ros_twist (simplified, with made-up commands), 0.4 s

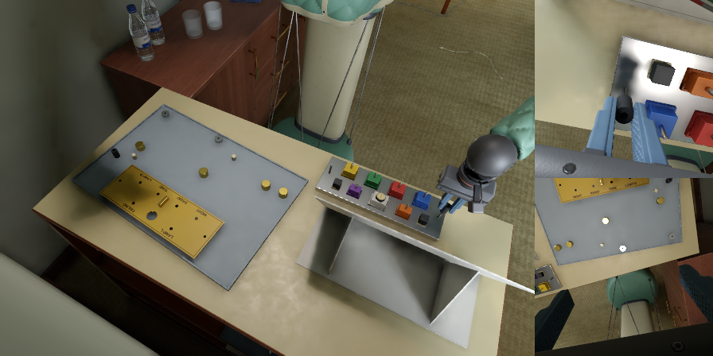R 736 -80 1365, 0 0 -100, 0 -100 0, 110. L 556 619 900, 0 0 -100, 6 -100 0, 17. Camera 1184 457 1660, -49 -30 -82, -53 85 1

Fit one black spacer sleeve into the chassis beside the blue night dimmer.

right_twist: {linear: {x: -0.001, y: -0.001, z: 0.000}, angular: {x: 0.00, y: 0.00, z: 0.00}}
right_gripper: {position: 0.110}
left_twist: {linear: {x: 0.000, y: -0.001, z: -0.054}, angular: {x: 0.00, y: 0.00, z: 0.00}}
left_gripper: {position: 0.000}
